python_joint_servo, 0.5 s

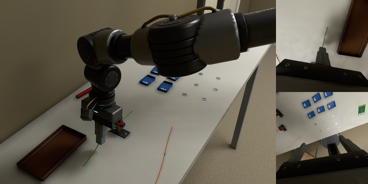R joints 124 -20 -124 75 -51 41 -170, 506 100 316, 0 0 -100, 0 -100 0, 110. L joints 72 46 -92 51 -73 -9 15, 556 547 45, -2 15 -99, 99 15 0, 0. Torso joints 809. Camera 61 931 661, 54 -60 -59, -74 -67 0
right.servo_j([2.158, -0.347, -2.172, 1.316, -0.884, 0.724, -2.962])
right.gripper.move(0.110)
left.servo_j([1.256, 0.796, -1.597, 0.897, -1.275, -0.164, 0.255])
left.gripper.move(0.000)
torso.move(0.809)

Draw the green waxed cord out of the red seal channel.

left.servo_j([1.266, 0.778, -1.687, 0.790, -1.251, -0.293, 0.199])
